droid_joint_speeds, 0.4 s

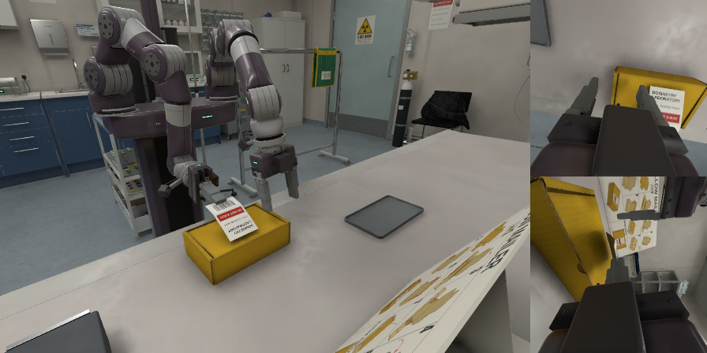R joints -26 42 70 77 23 -88 -87, 495 -80 118, 98 3 -18, 17 1 98, 0. L joints -20 61 14 52 -10 48 25, 597 29 128, 13 10 -99, -2 -99 -10, 70. Torso joints 715. Base. Camera 1037 -339 428, -74 55 -39, 60 80 -3

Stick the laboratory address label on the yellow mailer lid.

[0.04, 0.18, 0.01, -0.13, -0.04, -0.05, 0.01, 1.00, -0.20, 0.32, -0.18, -0.34, 0.01, 0.24, 0.27, 0.25, 0.000, 0.000, 0.000, 0.000]
